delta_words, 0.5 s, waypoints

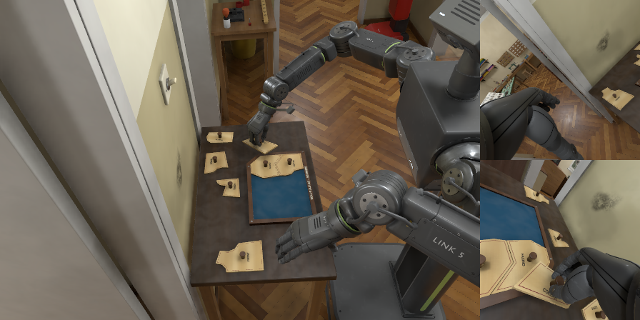R 14 934 963, 1 100 2, -74 2 -68, 8, tips 13 29 104, 20 50 106, 6 50 106, -8 34 54, -18 33 49. L 88 631 354, 0 100 0, 100 0 -5, 81, tips 13 10 103, 18 -89 104, 3 -90 105, -11 -90 102, -24 -88 86. Base. Camera 1806, -5 73 68, 100 6 0

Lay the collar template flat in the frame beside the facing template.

R left 8 down 12 near 145 tipnear 1 cw 40 tipleft 1 close 8t500503499i499498500m500499500r500500500l500500500 L right 0 B500500500
